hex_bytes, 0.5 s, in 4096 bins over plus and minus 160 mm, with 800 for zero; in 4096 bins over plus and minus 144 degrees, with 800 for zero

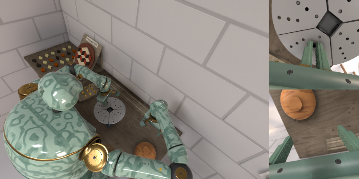R 180 800 411, 0 100 0, -72 0 69, 99. L -115 864 613, -1 100 0, -39 0 -92, 9. Base. Camera 992, 8 75 66, 99 -10 0

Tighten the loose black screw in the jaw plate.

80080080080080080018B7FF7FC7F67FC800AECFF5800800800
